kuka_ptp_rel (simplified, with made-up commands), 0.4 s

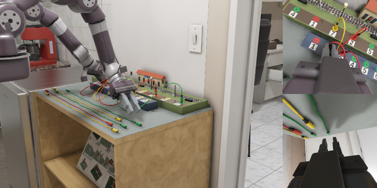R joints -6 50 41 72 -69 52 -21, 449 -314 51, -1 -74 -67, 100 -1 0, 21. L joints -11 30 89 23 -92 19 114, 593 156 59, 65 20 -74, 29 -96 0, 9. Torso joints 822. Base. Camera -167 -1174 408, 58 77 -27, 80 -61 -1

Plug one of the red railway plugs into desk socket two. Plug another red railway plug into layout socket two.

R: PTP_REL {A1 -0.03, A2 -0.26, A3 0.23, A4 0.23, A5 -0.17, A6 -0.07, A7 0.33}
L: PTP_REL {A1 -0.08, A2 -0.93, A3 0.10, A4 0.67, A5 0.31, A6 0.18, A7 -0.32}
L: GRIP(25.4)
